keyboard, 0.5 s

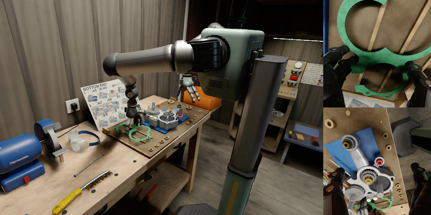R 180 430 1169, 1 100 -1, 62 -2 -79, 126, tips 0 -75 145, 23 103 129, 0 74 147, -23 103 129. L -155 587 1001, 1 100 1, -38 1 -93, 93, tips 0 64 145, 23 -59 147, 0 -46 147, -23 -59 146. Base. Camera 632, 2 40 92, 100 -4 0

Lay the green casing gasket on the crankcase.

L> a1 r68 w1 x15
